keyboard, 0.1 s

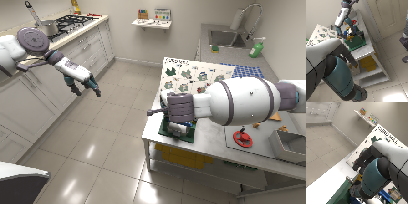R 62 503 402, -1 98 18, -2 -18 98, 42, tips 18 24 154, 34 86 155, 9 86 154. L -308 413 423, 0 100 1, -100 0 7, 50, tips 21 -9 153, 21 -106 155, 9 -54 92. Base. Camera 1546, 0 75 66, 100 0 0

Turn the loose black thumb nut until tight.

R> d1 w9 x4 thumb 2 2 -1
